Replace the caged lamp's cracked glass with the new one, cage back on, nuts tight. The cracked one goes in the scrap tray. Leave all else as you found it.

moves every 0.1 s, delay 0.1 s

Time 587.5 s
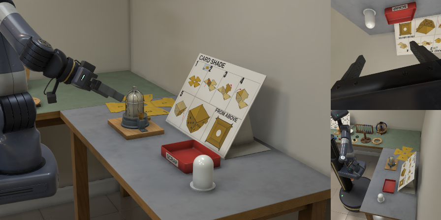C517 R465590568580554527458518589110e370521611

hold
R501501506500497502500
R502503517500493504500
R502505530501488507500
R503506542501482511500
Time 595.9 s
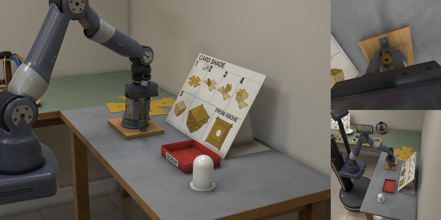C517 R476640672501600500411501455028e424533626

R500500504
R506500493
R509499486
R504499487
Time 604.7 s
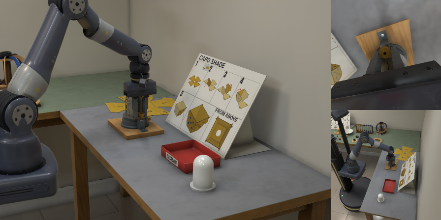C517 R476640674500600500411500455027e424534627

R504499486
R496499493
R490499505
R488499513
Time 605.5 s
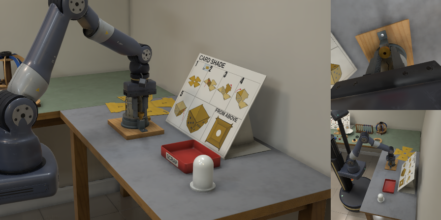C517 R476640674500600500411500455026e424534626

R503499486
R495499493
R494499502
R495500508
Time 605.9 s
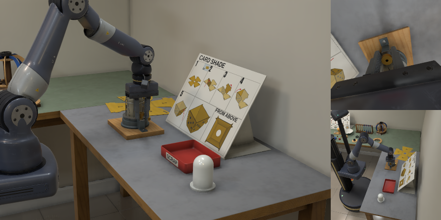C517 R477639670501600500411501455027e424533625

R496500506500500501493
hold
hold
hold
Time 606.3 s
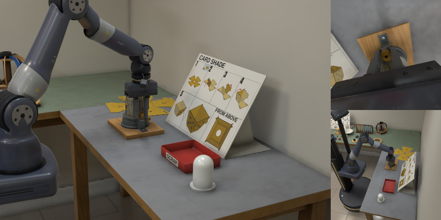C517 R476639673500600500411500455024e424533626

R498499499500496500494
R498499499500488500500
R498498499500483500500
R498497499500482501500
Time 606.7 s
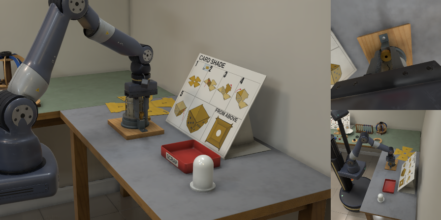C517 R476639673500600501417501445024e424533626

R498496499499486501500
hold
R498499499500498500500
hold
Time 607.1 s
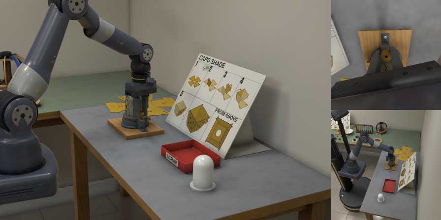C517 R476638673500600499426500432024e424533626

R500499499
R500496498500499500500
R501490497500497500500
R503489493500493500500
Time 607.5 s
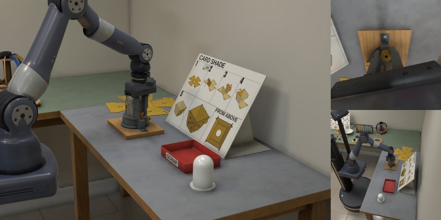C517 R476637672500600500427500431024e423532625

R506495487501487500500
R509503481501480500500
R511508476500475500500
R512511474500473500500
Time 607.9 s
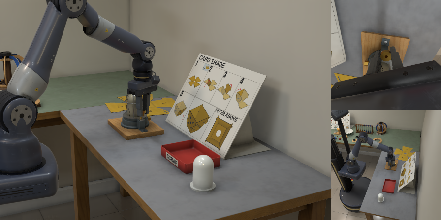C517 R479637666500600500446500416024e425531621

R513511473500472500500
R512513473500471500500
R511516475500473500500
R510518480500479500500
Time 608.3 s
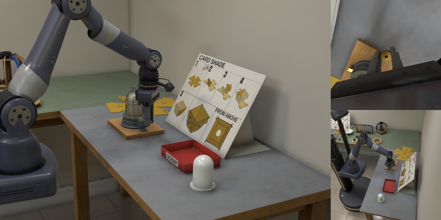C517 R485643655500600500486500401024e429533618

R506520487500487500500
R502518494500494500500
R500514498
R499510499
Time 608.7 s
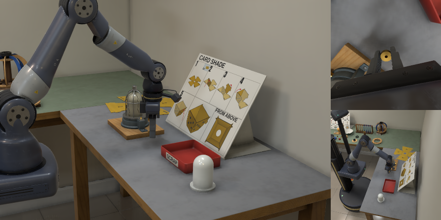C517 R487651650499600500503500400024e434536619

R499509499500500499500
R500507499
R500503500
hold
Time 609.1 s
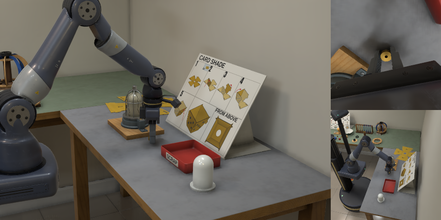C517 R487655650500600500503500400024e435537620

hold
R499500499
hold
R499500499500500500510
R499500499500500500507
hold
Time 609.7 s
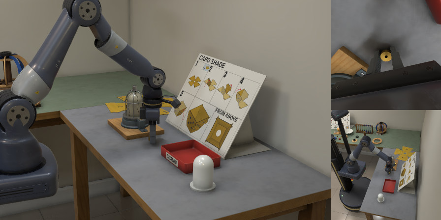C517 R487655650500600500503500400033e435537620

hold
R500494500500500500506
R500484500
R499471500500499500500
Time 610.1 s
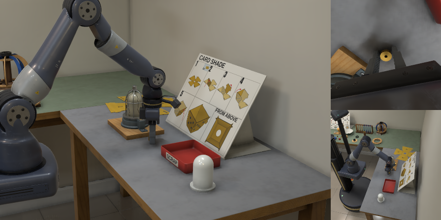C517 R487653650500600500503500400037e434536619

R498460501500497500500
R497453505500494500500
R495451510500490501500
R493452516500485501500
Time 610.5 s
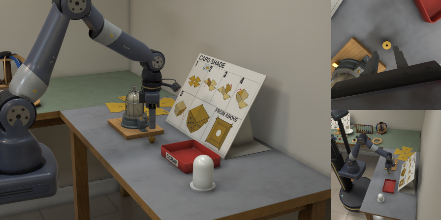C517 R486635652500600500510500401037e425529615

R490455521500479500500
R487462525500474500500
R486470527500472500500
R485476529500471501500
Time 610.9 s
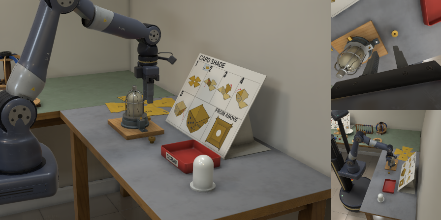C517 R481617662500600500543500410037e418527616

R485480529501471501500
R486484529501471500500
R485487529500471500500
R485491529500471501500
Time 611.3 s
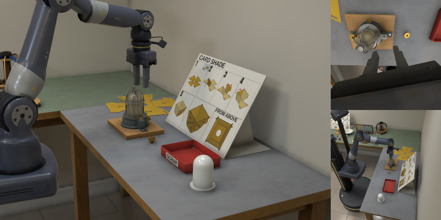C517 R475608675500600500578500438037e415527620

R485494530501471501500
R485499529501471500500
R485505529500471500500
R486517527500474500500
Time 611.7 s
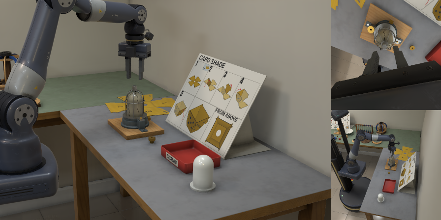C517 R468607688500600500598500478037e415530627

R488530524501477500500
R491539517501483500500
R494544510501490500500
R497539504500495500500
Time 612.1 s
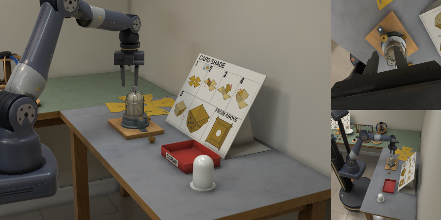C517 R463621698500600500600500509037e417535635

R499527500
R499516499
R500506499501500500500
R500500499
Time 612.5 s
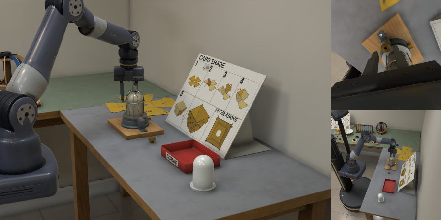C517 R463633699500600499599500512037e419537637

hold
hold
R499507499500502500497
R499513500500504500500
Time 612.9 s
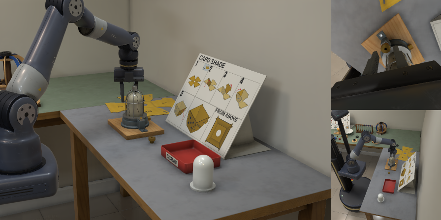C517 R463633699500600500599500511036e419537638

R499512500500506500500
R499509499500507500500
R500507499500507500500
R500505499500506500500
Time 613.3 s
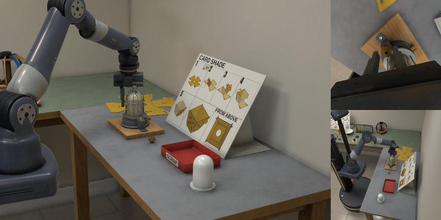C517 R462638699500600500600500502034e420539639

R500502499501504500500
hold
hold
R500499499500500500486
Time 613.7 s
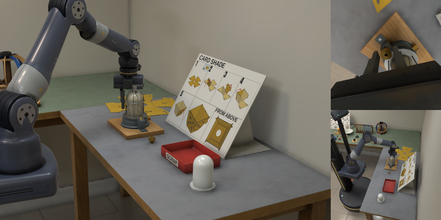C517 R463639699499600500600501497034e420539639

hold
hold
hold
hold
